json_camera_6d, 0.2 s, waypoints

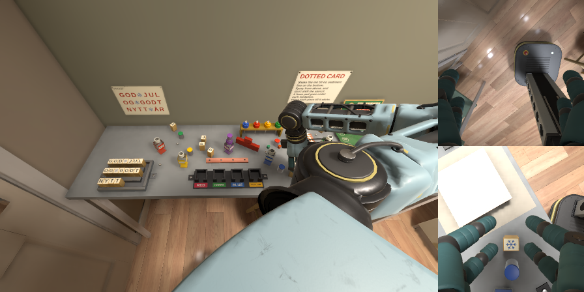R 301 74 612, 38 74 56, -48 67 -56, 32, tips 19 -24 131, 19 24 131, -19 24 131, -19 -24 131. L -346 266 162, 0 64 77, 70 -55 46, 112, tips 19 66 131, 19 -66 131, -19 -66 131, -19 66 131. Base. Head -46 50. Camera 592, 0 -64 -77
{"right": {"position": [0.301, 0.074, 0.612], "rotation": [0.791, 0.053, -0.610, -0.478, 0.675, -0.562], "gripper": 0.032, "thumb": [0.019, -0.024, 0.131], "index": [0.019, 0.024, 0.131], "middle": [-0.019, 0.024, 0.131], "ring": [-0.019, -0.024, 0.131]}, "left": {"position": [-0.346, 0.266, 0.162], "rotation": [-0.714, -0.536, 0.451, 0.701, -0.547, 0.458], "gripper": 0.112, "thumb": [0.019, 0.066, 0.131], "index": [0.019, -0.066, 0.131], "middle": [-0.019, -0.066, 0.131], "ring": [-0.019, 0.066, 0.131]}, "base": [0.000, 0.000, 0.000], "head": [-0.794, 0.873]}

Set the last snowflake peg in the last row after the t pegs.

{"right": {"position": [0.302, 0.080, 0.619], "rotation": [0.791, 0.052, -0.610, -0.478, 0.675, -0.562], "gripper": 0.032, "thumb": [0.019, -0.024, 0.131], "index": [0.019, 0.024, 0.131], "middle": [-0.019, 0.024, 0.131], "ring": [-0.019, -0.023, 0.131]}, "left": {"position": [-0.346, 0.266, 0.162], "rotation": [-0.714, -0.536, 0.451, 0.700, -0.547, 0.458], "gripper": 0.112, "thumb": [0.019, 0.066, 0.131], "index": [0.019, -0.066, 0.131], "middle": [-0.019, -0.066, 0.131], "ring": [-0.019, 0.066, 0.131]}, "base": [0.000, 0.000, 0.000], "head": [-0.793, 0.873]}
